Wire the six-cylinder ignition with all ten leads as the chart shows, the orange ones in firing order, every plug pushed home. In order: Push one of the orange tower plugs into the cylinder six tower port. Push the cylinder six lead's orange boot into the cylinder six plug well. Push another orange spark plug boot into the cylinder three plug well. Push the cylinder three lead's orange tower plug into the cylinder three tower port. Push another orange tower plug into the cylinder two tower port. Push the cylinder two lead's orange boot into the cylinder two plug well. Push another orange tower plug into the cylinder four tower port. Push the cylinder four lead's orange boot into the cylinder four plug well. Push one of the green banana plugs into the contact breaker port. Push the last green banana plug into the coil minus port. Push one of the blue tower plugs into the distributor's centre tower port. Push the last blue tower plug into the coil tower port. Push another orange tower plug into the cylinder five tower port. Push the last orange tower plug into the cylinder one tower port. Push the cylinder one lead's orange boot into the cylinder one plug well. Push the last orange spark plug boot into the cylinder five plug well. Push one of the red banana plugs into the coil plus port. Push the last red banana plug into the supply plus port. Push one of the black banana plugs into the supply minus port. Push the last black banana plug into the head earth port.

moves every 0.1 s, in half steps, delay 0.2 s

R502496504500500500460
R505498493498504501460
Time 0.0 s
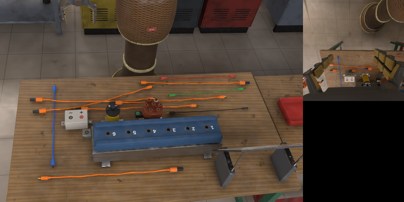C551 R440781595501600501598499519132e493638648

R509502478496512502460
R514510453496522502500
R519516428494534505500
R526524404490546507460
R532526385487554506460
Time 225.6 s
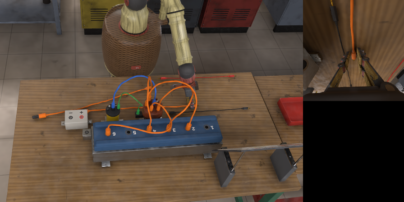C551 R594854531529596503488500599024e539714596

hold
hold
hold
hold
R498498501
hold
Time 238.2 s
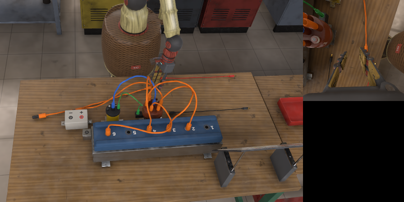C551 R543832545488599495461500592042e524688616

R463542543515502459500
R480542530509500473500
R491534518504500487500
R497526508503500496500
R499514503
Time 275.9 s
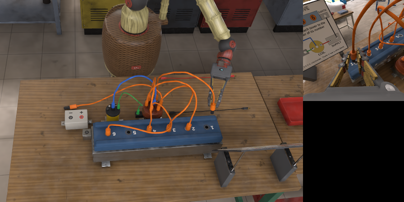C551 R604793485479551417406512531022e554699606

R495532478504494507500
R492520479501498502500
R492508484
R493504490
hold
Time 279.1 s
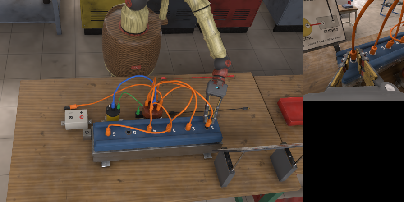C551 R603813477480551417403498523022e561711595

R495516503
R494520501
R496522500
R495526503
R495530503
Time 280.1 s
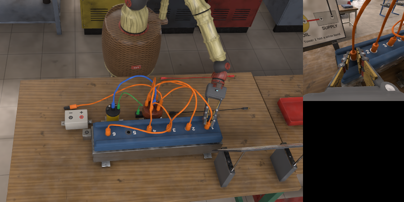C551 R603817477479550416403498523022e562714593

R495538503
R495540503
R499498498500500500500
hold
hold
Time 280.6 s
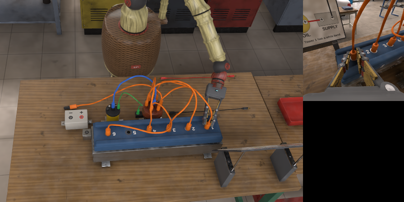C551 R603817477479548415403499523022e563716593

hold
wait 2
R500496500
R500494500
hold
hold
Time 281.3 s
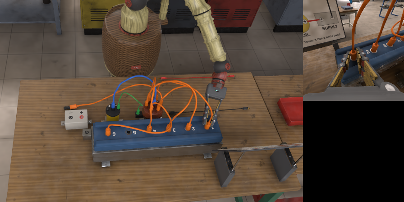C551 R603817477478549416403498524022e563715594

R497496504500500500500
hold
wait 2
R498494501500500500510
R498494501500500500508
hold
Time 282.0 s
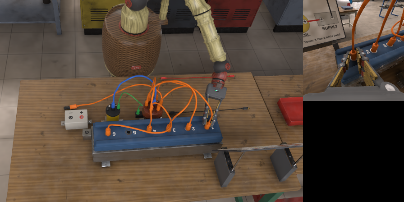C551 R603817477478549415403498524022e563715594

R500492500
R498494501
hold
hold
hold
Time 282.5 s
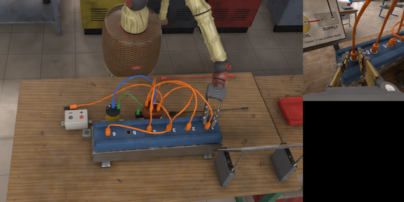C551 R603817476478549415403498524030e563714594

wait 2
R497496504
R499492507
R501486515499500498500
R500480527
R493476539502504495519
R480470550502510486500
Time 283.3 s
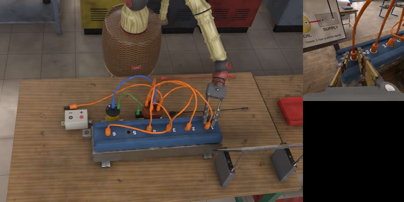C551 R603816478479549415403499524030e562713595

R460468563502516477500
R437468574502524468500
R420468581501534462500
R405472582501540457500
R396476577501544453500
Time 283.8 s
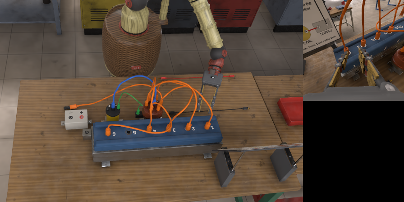C551 R596809492478553418407514534041e554702606

R389480574499548453500
R386482571497550454500
R384486567497554454500
R382486564495558455500
R380490560494560456500
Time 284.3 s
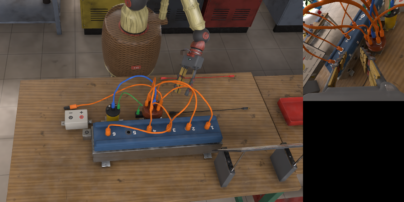C551 R568803513472563427442549565049e535690623

R382492555492562457500
R382496550491564460500
R382498546489564461500
R384500541488566463500
R387502537487568466500
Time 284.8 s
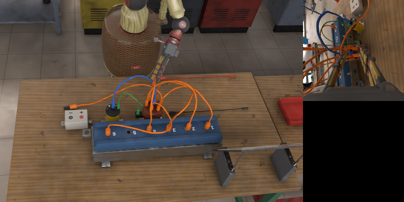C551 R537801528464571440506566575049e518685638

R388506532486568467500
R390508526485568470500
R391512524486570471500
R393516518485572474500
R395518510484572477500
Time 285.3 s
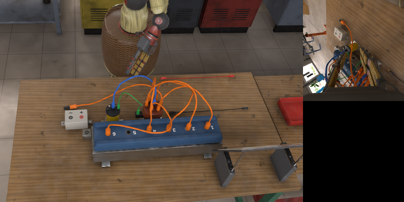C551 R510803536458577453562563547049e511685648

R397522505482570478500
R397528500482570478500
R398530493483572479500
R401536485481572480500
R402544475480572483500
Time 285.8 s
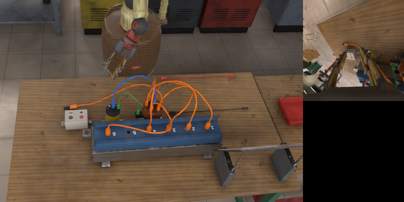C551 R479809539453584472588544481049e510688641

R406552464478572484500
R412558455476570483500
R418564445474568484500
R430568441475562486500
R445570445479552488500
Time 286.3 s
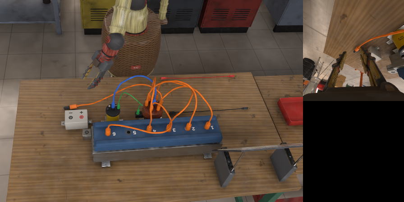C551 R457821532455588488565523427049e502696619

R461568454483540493500
R478558471487524497500
R491544487490512498500
R496528497
R498516501
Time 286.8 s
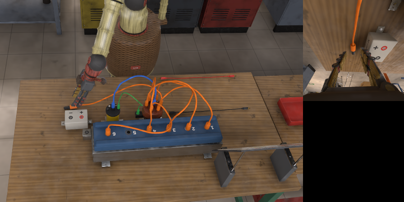C551 R441842516461592493522502403049e493711599

hold
Re503514496
hold
hold
hold
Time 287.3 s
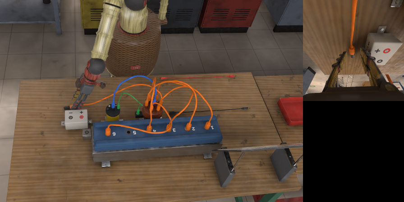C551 R441846516461592492521500402049e492714597

hold
hold
R505496502
hold
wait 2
R500498504501502497482
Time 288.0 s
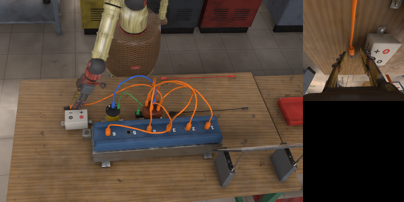C551 R441847516461592491521500402049e492714597

R499498507502502490500
R497500508504500485500
R498504510504500485500
R497506508502502490500
R500504504
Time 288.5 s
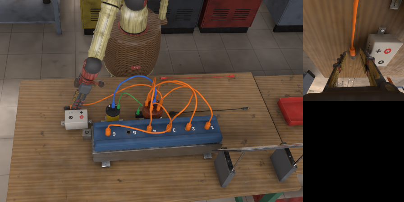C551 R441847516467594493520500402045e490713596

R501506502
R503506501500500500500
R501508502
R501506502
R502508504
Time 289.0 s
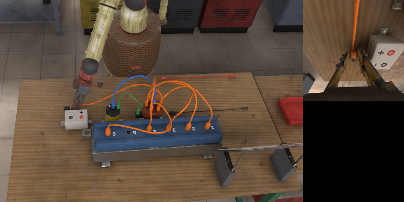C551 R441850517471596495519500402031e488714595

R502506504
R502506504
hold
hold
R501496502500500500469
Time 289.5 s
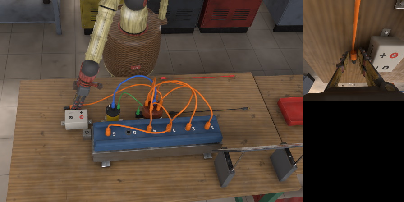C551 R441853517471596495519500402031e488715594

hold
hold
hold
hold
hold
hold
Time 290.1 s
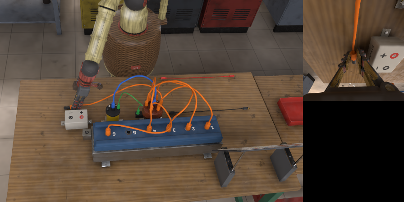C551 R440853517471596495519501402022e488716594

hold
hold
hold
R501488502
R502478504
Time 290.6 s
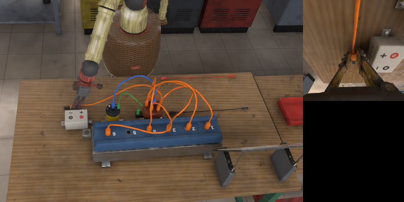C551 R440853517471596495519500402021e488716594

R507464505498500496500
R513452509499502494500
R523432511499504485500
R536420513498508474500
R547406503497512463500
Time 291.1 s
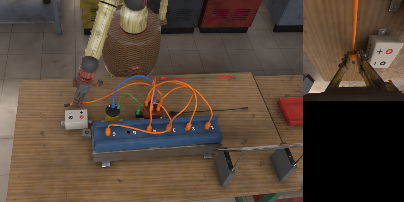C551 R442846518473596494519499402021e489711597

R555398493497514454500e492466520
R554392470497514450500e483480506
R553390449495516446500
R550394435495516446500
R550402426494516447500
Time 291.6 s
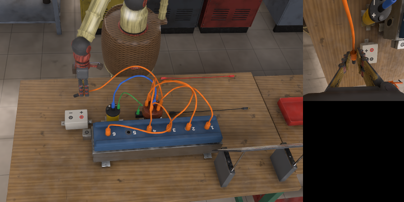C551 R454821517506600492507492401021e488700605

R553410415494516447500
R560422410494516447500
R567442406492516448500
R575460404491516446500
R583484407493516445500
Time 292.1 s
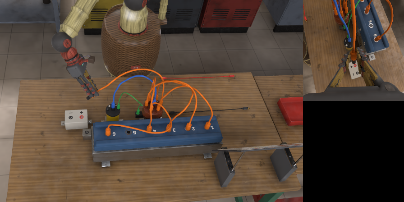C551 R468797495549586485487490401021e480702594

R587506411492516448500
R586526426492516453500
R579538440493516459500
R569540459495512469500
R555536472496508479500
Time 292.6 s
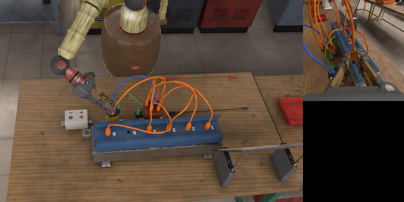C551 R490795470579554472470495405021e476716579

R543528483
R531522491500502496500
R521512496
R513508498
hold
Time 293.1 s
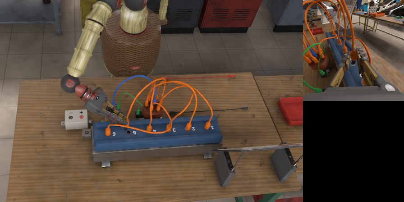C551 R503803463585540466464498407021e478725572

hold
Re502514499
hold
hold
hold
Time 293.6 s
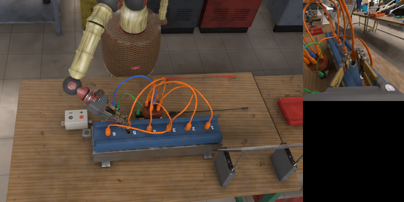C551 R505805462585540466464499407021e479726572

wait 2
R504498503
R506500504
R507504505
R507504505
R505504506
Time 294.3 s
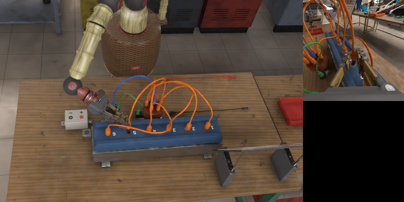C551 R505806462585540466464499407021e479727572

R504504504
R504504504500502500500
R504502503
R502500504
R502502504
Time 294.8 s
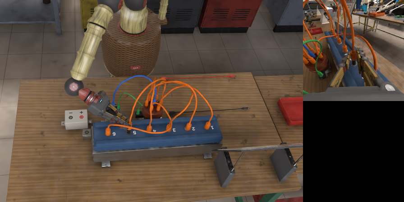C551 R506808463585540466463499407021e479727572

R502504504
R501506502
R501506502
R504508503
R504506503
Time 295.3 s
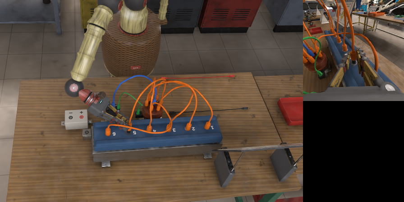C551 R506810463585540466463499407021e479728571

R502506504
R504508503
R504512503
R504514503
R504516503
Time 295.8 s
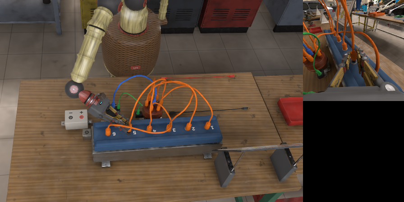C551 R506812463585539465463499407021e479730571

R504514503
R504516503501500502500
R504520503
R504524503
R504528503
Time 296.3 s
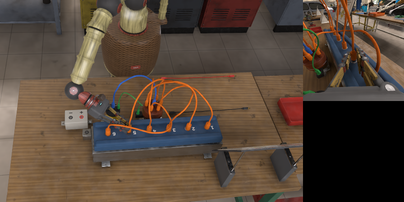C551 R506814463586539466463499407021e478731570

R504526503
R504524503
R504522503
R504526503
R504532503
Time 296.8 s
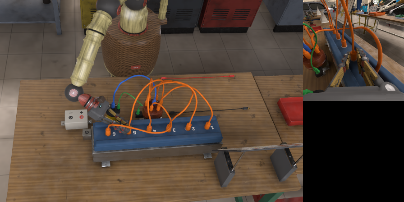C551 R506817463586539466464499407021e478733569

R504536503
R504540503
R503498501501500502500
R504498503502502504500
hold
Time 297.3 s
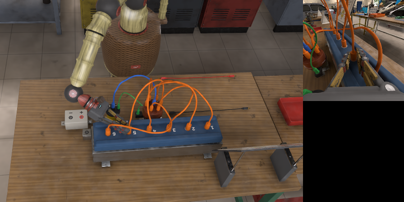C551 R506817462587537466464499407021e477735568

hold
hold
hold
R503496505500500504500
R503494505
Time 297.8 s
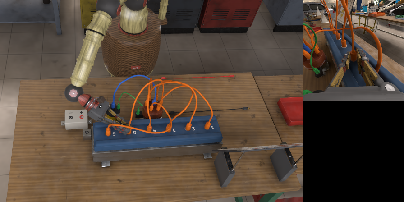C551 R506817462586538466463499407021e478733569

hold
R502494504501500502500
hold
hold
R502496504501500502510
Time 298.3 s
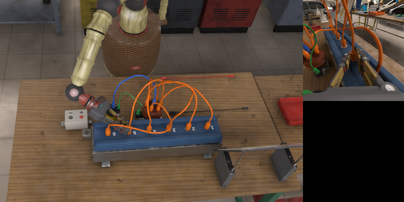C551 R506817462585539466463499407021e478732569

R502496504501500502508
hold
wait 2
R502496504
hold
hold
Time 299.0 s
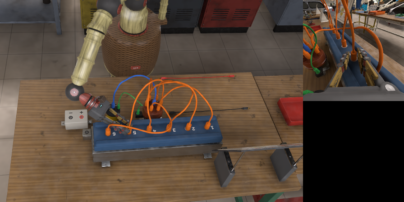C551 R506817463585540466463499407029e479732570

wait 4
R497494504
R494492505
R487486509
R479478515
R475460522501498506509
R473440527502494513500
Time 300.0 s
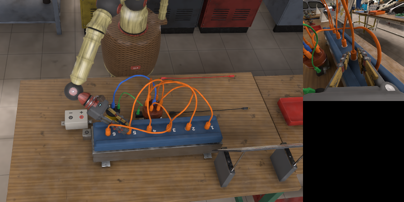C551 R505816463585540466463499407029e478731570

R477418534502492521500
R484400544504490530500
R491386554505488538500
R496382563507486541500
R501388573507486541500
